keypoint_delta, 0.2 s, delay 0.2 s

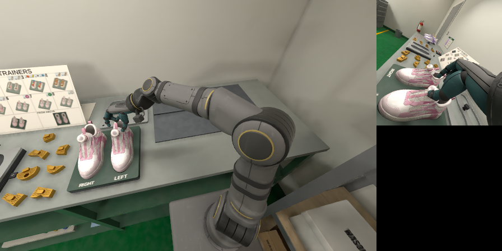R -263 379 336, -34 92 -18, -93 -31 21, 24, tips 13 14 104, 13 65 105, 5 37 62. Base. Head -12 48. Camera 1387, 0 74 67, 100 0 0

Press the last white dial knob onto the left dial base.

R558468498513504495487496501t500492500i500507500m500500500 B500500500
